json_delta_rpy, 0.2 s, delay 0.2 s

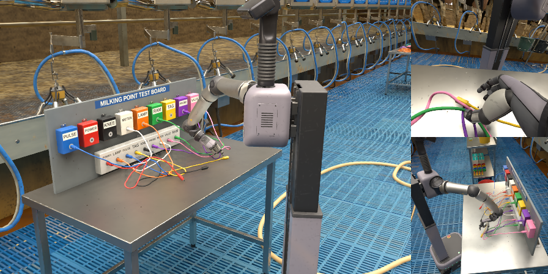R 247 -471 845, -53 -34 -77, -54 84 0, 28, tips 12 11 104, 12 68 105, 5 36 63, -8 34 55. Base. Camera 120 1473 1530, 10 -95 -30, -100 -10 0

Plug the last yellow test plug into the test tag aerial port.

{"arm": {"position": {"x": 2.5, "y": 0.9, "z": 3.2}, "rotation": {"roll": 0.3, "pitch": 0.0, "yaw": 0.0}, "grip": 0.25, "thumb": {"thumb_x": 0.0, "thumb_y": 7.9, "thumb_z": 0.0}, "index": {"index_x": -0.2, "index_y": -8.6, "index_z": 0.1}}}
